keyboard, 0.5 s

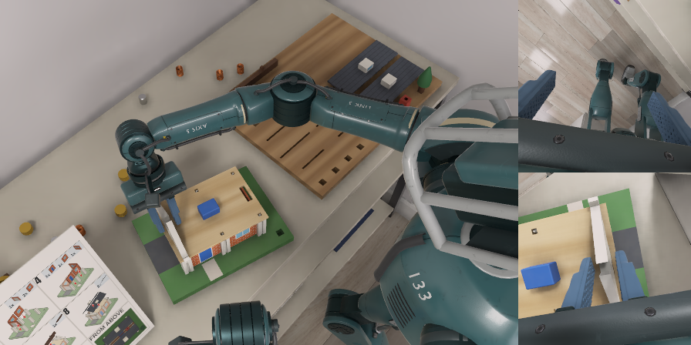R -184 974 501, 18 94 -30, -87 1 -50, 26. L -20 853 188, 0 100 0, 18 0 98, 110. Base. Camera 1114, 0 84 54, 100 0 0

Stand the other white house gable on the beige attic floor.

R> d29 r45 w67 e13
